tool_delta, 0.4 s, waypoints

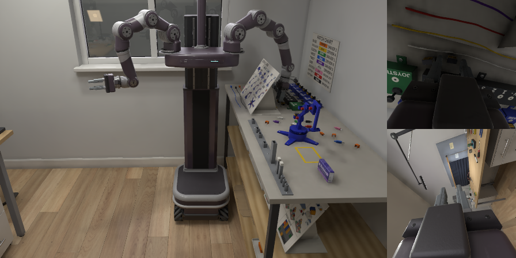R -556 474 1591, -94 0 -35, 3 100 -8, 26. L 590 698 1994, -14 99 -1, -7 0 100, 44. Base. Camera 725, 0 42 91, 100 1 0

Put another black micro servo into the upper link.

R500500500500500500500 L500500501500500500460
